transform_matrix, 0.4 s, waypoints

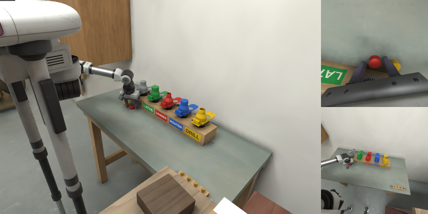R 663 87 16, 19 9 -98, -44 90 -1, 51. Base. Camera -78 -742 640, 68 54 -49, 64 -77 3
matrix: -0.876 -0.442 0.193 0.663 -0.433 0.897 0.088 0.087 -0.212 -0.007 -0.977 0.016; gripper: 0.051
base: 0.000 0.000 0.000

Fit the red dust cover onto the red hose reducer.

matrix: -0.876 -0.442 0.193 0.663 -0.434 0.897 0.087 0.087 -0.211 -0.007 -0.977 0.016; gripper: 0.022
